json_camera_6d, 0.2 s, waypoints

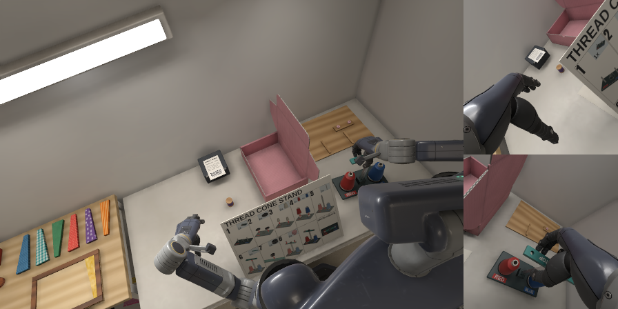R 478 18 1013, 18 55 82, -22 -79 57, 37, tips 15 21 124, 24 73 125, 7 73 126, -10 40 66, -22 39 60. L -112 292 968, 17 55 82, -1 83 -55, 96, tips 15 12 123, 21 -106 124, 4 -106 125, -13 -107 122, -28 -104 102. Base. Camera 1151, -18 -55 -82
{"right": {"position": [0.478, 0.018, 1.013], "rotation": [-0.959, 0.283, 0.018, -0.222, -0.788, 0.575], "gripper": 0.037, "thumb": [0.015, 0.021, 0.124], "index": [0.024, 0.073, 0.125], "middle": [0.007, 0.073, 0.126], "ring": [-0.010, 0.040, 0.066], "little": [-0.022, 0.039, 0.060]}, "left": {"position": [-0.112, 0.292, 0.968], "rotation": [0.985, -0.086, -0.153, -0.013, 0.834, -0.552], "gripper": 0.096, "thumb": [0.015, 0.012, 0.123], "index": [0.021, -0.106, 0.124], "middle": [0.004, -0.106, 0.125], "ring": [-0.013, -0.107, 0.122], "little": [-0.028, -0.104, 0.102]}, "base": [0.000, 0.000, 0.000]}

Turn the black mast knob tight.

{"right": {"position": [0.479, 0.022, 1.011], "rotation": [-0.959, 0.282, 0.018, -0.221, -0.787, 0.576], "gripper": 0.037, "thumb": [0.015, 0.021, 0.125], "index": [0.024, 0.073, 0.125], "middle": [0.007, 0.073, 0.126], "ring": [-0.010, 0.040, 0.066], "little": [-0.021, 0.039, 0.060]}, "left": {"position": [-0.112, 0.292, 0.968], "rotation": [0.985, -0.086, -0.153, -0.013, 0.834, -0.552], "gripper": 0.096, "thumb": [0.015, 0.012, 0.123], "index": [0.021, -0.106, 0.124], "middle": [0.004, -0.106, 0.125], "ring": [-0.013, -0.107, 0.122], "little": [-0.028, -0.104, 0.102]}, "base": [0.000, 0.000, 0.000]}
